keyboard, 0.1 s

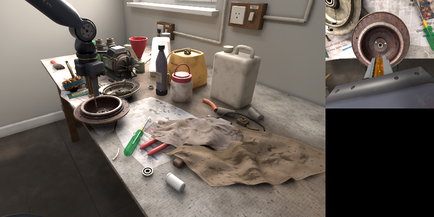R -260 335 717, 0 100 0, 79 0 -62, 19. Base. Camera 461, 0 49 87, 100 0 0

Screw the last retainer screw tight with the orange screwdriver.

> q10 x19
